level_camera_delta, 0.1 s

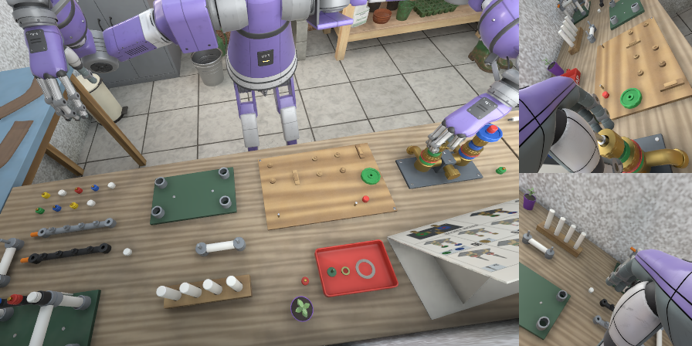R -424 347 442, 0 100 0, 14 0 -99, 96, tips 15 -12 123, 21 106 124, 4 106 125, -13 107 122. L 417 536 398, 1 100 0, 90 -1 43, 35, tips 15 -22 124, 24 -73 125, 6 -72 125, -10 -42 61. Base. Camera 663, -8 85 52, 100 9 0

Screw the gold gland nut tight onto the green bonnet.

R500500500 L498500500499446500501t500500500i500500500m500500500r500501505 B500500500
